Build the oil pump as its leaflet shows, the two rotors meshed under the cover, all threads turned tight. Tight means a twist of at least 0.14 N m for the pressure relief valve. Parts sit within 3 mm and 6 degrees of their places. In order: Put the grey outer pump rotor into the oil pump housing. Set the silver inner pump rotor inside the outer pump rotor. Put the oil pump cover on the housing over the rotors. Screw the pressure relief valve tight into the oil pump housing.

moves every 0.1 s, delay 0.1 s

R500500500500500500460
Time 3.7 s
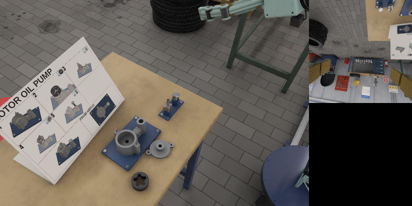C550 R547600430443551565424498435176e666464386

R497503497497501501460
R494508492492503501460
R491512487488505502500
R489515484484505502460
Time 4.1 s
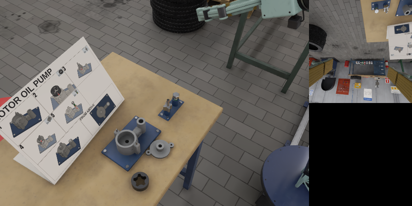C550 R545603428444555563422492438157e666464386

R488515483483506502460
R488515482482506502460
R487516480482505503460
R487516482482505503465
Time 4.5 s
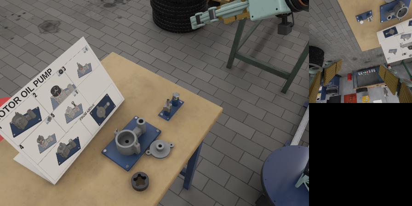C550 R540609420448566553417475450113e662465385

R487516481482506503500
R487516481482506503500
R488515481482506502500
R488516481482506502500
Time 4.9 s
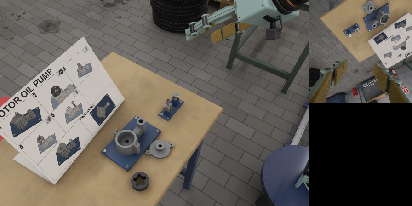C550 R534617412449576541414460468085e658466386

R487516480482505503500
R488517480482506503500
R488517481482506503500
R487517480482506503500
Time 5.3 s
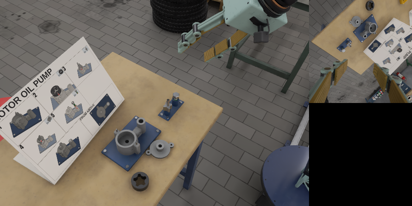C550 R528624403449582526414451488085e653468387

R488518480482506502500
R488518480482506502500
R488518480482507503500
R488520480483507503500
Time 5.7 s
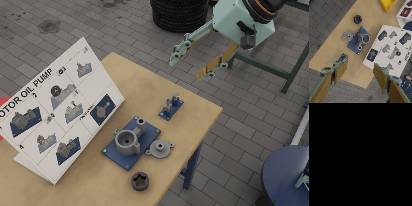C550 R522631395448585511416447511085e645471389

R489521478483507503500
R489521479483508503500
R489521479483508503500
R489522478483508503500
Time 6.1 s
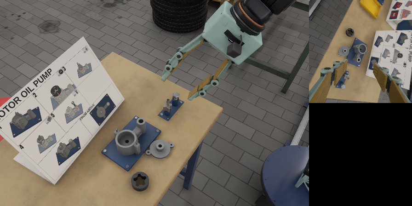C550 R517639386445584497421450535085e636475390

R489523478483508503500
R489523478483509503500
R489523478484509503500
R489524477484509503500
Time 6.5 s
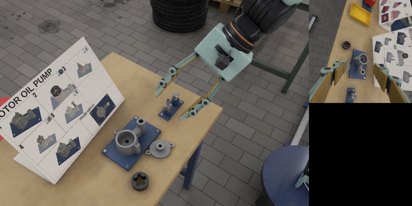C550 R511649376441579486429457557085e625480390

R489525477484510503500
R490525477485510503500
R490525477485511503500
R490526476485511503500
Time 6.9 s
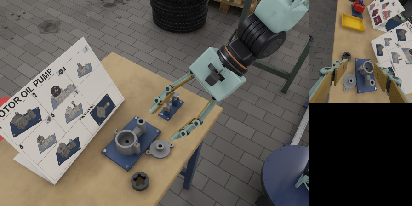C550 R506659366435573479442470575085e612489387

R490527476486511503500
R490528476487512504500
R491529477487512504500
R492529477487512504500
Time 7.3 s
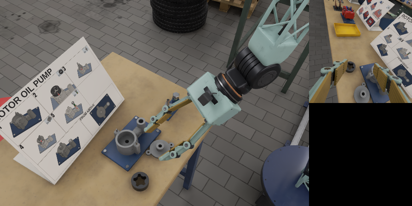C550 R501671356428565478458484589085e597500380

R493525479489511504500
R495521482492510504500
R497517487494508504500
R497512490495505503500
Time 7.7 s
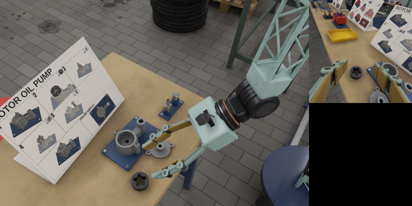C550 R498681348421559480474497596085e585514370

R498508493497503502500
R499505496498502501500
R500503498499501501500
hold
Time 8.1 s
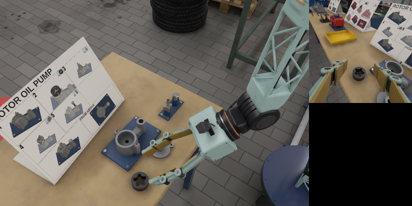C550 R497684345419556482478500598085e581520364

R500500500
hold
hold
R497506499
R492516498
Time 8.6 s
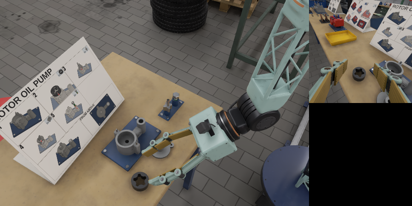C550 R497684345419555482478500598085e581520364

R488525497
R486527497
R487524498
R489521499
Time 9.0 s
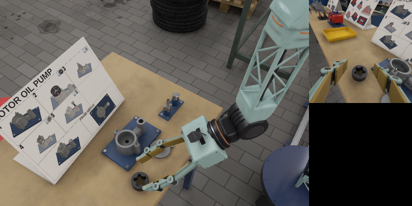C550 R491695344419555482478500598085e574529363

R493515499
R495511499
R496506499
R498503499
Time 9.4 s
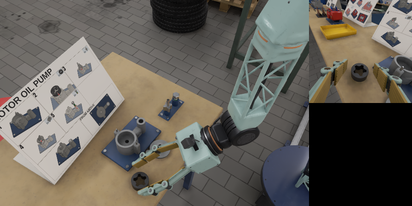C550 R488701344419555482478500598085e570536362

R500502500
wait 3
R500500500500500500460
R500500500500500500460
R500500500500500500460
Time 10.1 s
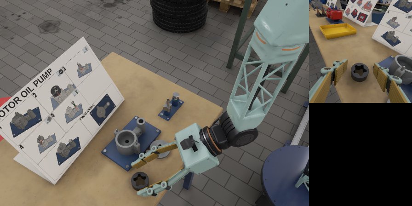C550 R488701344419555482478500598085e569537362

hold
R500500500500500500460
R500500500500500500460
R500500500500500500490
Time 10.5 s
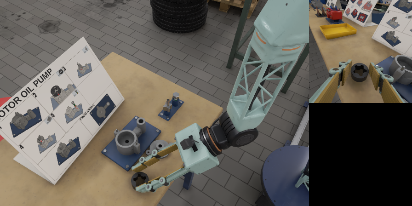C550 R488701344419555482478500598057e569537362

R500500500500500500490
R500498501500500500490
R498490504500501500500
R496479509500502500500
R495468515500503500500
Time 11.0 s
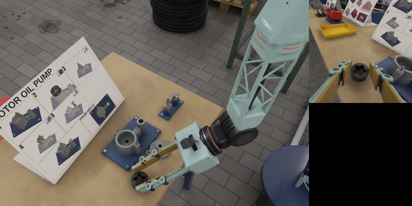C550 R488700344419555482479500598056e570536362

R493461520500504500500
R490460524500504500500
R489465527500505500500
R488475531500505501500
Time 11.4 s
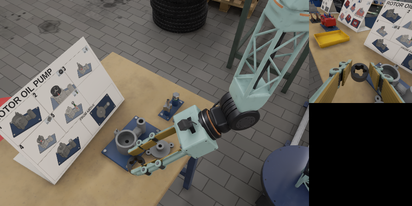C550 R485685353418556486483500599056e578523369

R487485533500504501500
R486495535500504501500
R486502534500504501500
R489508528501504501500
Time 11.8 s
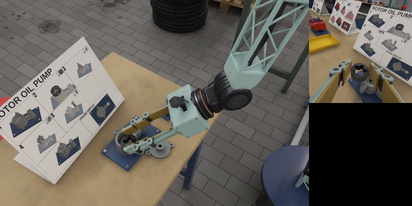C550 R479678367418556491489501599056e581517378

R493511519501503501500
R497510510501503501500
R498509505
R500506502500501500500
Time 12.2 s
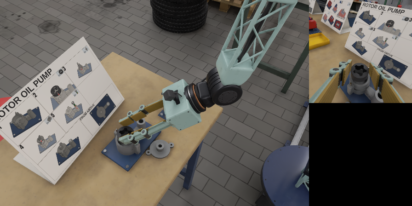C550 R476682376417555494493500600056e577522383

R500503501
hold
R500500499
hold
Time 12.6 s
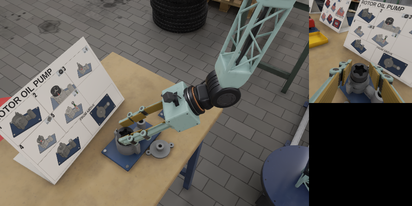C550 R475684377417555495494500600056e576523383

hold
R500501500500501500500
R500503500
R500505500
R500506501
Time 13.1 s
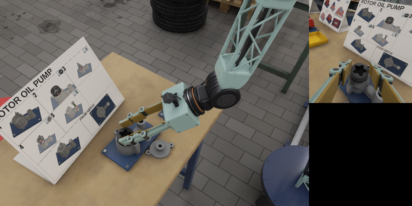C550 R475685377417555496495500600056e575524382

R500507500
R500508500
R501506500
R500503500
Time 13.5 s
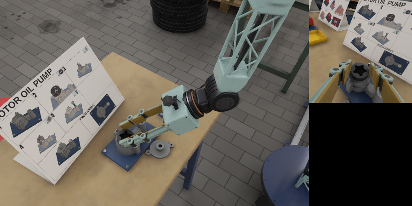C550 R475688377417555496495500600056e573527382

hold
R500500500
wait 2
R500500500500500500511
hold
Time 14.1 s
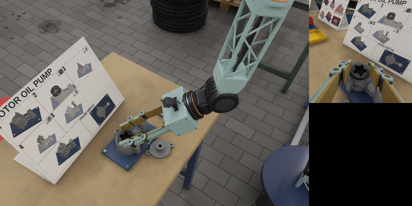C550 R475689377417555496495500600056e573528382

hold
hold
hold
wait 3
R508489501500500500472
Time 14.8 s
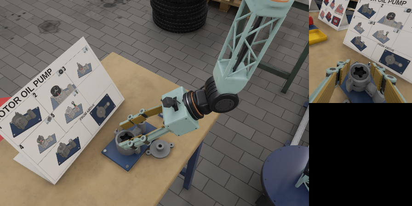C550 R475689377417555496495500600067e573528382

R517477501
R522471503
R522476507
R524483517
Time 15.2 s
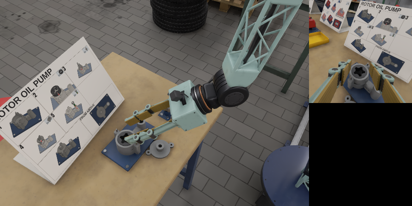C550 R481681377417555496495500600053e579520383

R527489526500500499500
R530495535
R533497539
R535501542500499499500
